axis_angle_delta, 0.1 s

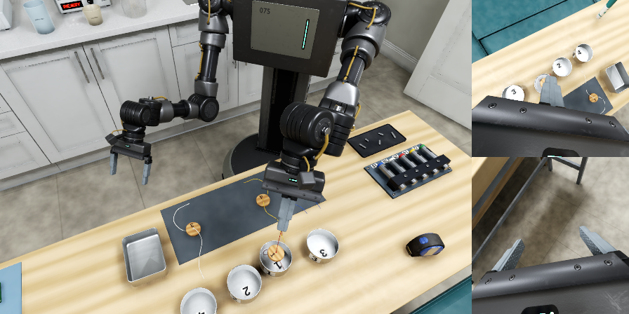R 647 -353 763, 59 0 -81, 0 -100 0, 110. L 781 172 1001, 53 2 -85, 5 -100 0, 0. Camera 1094 185 1555, -61 -22 -76, -34 94 0

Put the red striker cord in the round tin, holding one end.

right position: 0.0 0.0 0.0
left position: 0.0 0.0 -2.4; rotation: -0.11 0.91 0.39 0.4
